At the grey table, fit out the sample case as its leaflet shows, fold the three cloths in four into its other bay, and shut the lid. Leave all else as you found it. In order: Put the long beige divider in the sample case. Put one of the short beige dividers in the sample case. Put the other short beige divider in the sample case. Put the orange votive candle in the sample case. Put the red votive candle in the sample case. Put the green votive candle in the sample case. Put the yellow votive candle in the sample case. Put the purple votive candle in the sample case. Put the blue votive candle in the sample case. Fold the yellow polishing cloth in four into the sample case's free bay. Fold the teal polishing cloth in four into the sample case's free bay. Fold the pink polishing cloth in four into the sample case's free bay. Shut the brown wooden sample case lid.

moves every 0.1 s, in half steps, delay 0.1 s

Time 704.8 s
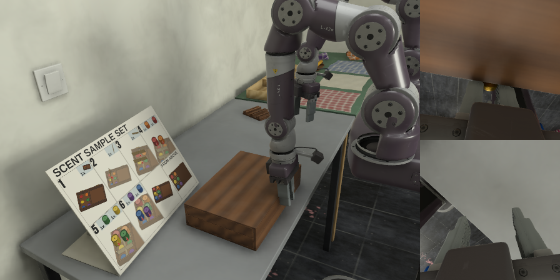C526 R573626534498600499451500587061e608509520 L545651448511599494552500586022e544525449

L501486496
L502470498500500502518
L502450498500500502500
R504496499500500500506 L501436496502500502509
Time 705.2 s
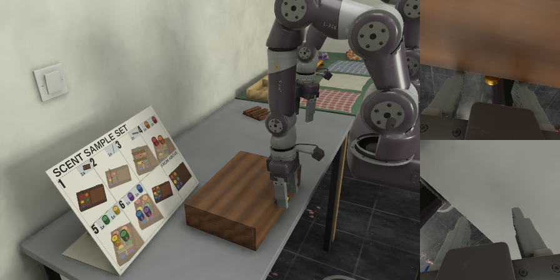C526 R573626534499600499451500587061e608509520 L545646447510599494552500586068e548520447

R506488499500502500500 L496426489503500503500
R511480498500504500507 L490420481503500505506
R513476499500504500500 L487418477
R513474497500504500507 L485418476502500502506
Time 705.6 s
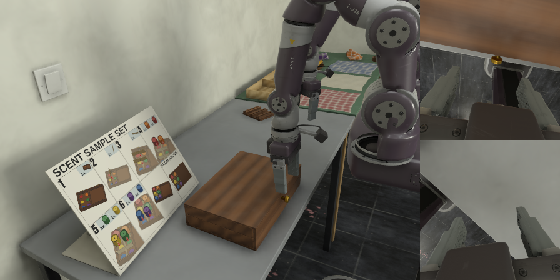C526 R574623534499600499453500588074e610508519 L543632445507600496552500586083e557510440

R513474499500506500500 L484422478502500502500
R513476499500506500507 L484428480501500504503
R513476499500504500500 L487438483502500502500
R513476499500504500506 L491448486502500502500
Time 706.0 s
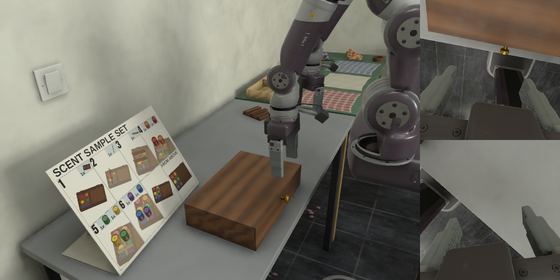C526 R577618534498600499456500590088e616504517 L540615440505600498552500586092e573499430

R510476500500506500500 L492458488
R510478500 L494470490
R506486499500502500500 L497484495
L498494500
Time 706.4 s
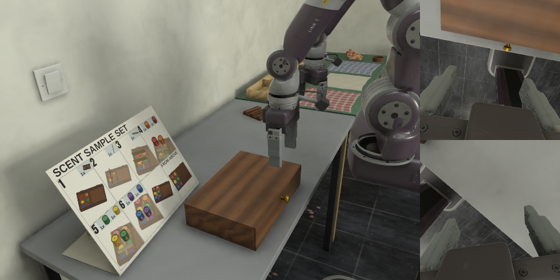C526 R578614534498600499459500591094e619503515 L538609438504600498552500586092e578497428

L500498500
hold
hold
hold
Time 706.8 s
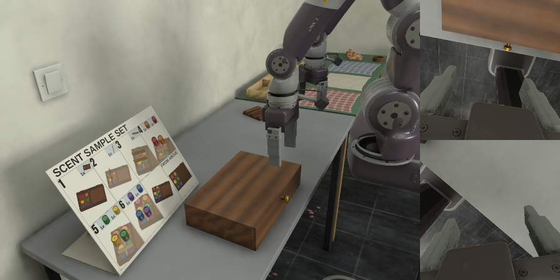C526 R579614534498600499459500591094e620502515 L538608438504600498552500586092e578497428

hold
hold
hold
hold
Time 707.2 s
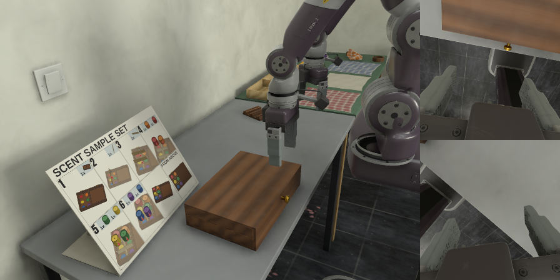C526 R579614534498600499459500591094e620502515 L538608438504600498552500586092e578497428

hold
hold
hold
hold
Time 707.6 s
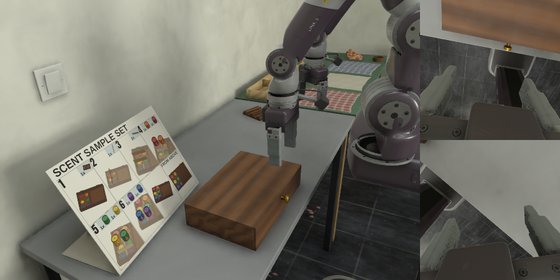C526 R579614534498600499459500591094e620502515 L538608438504600498552500586092e578497428

done
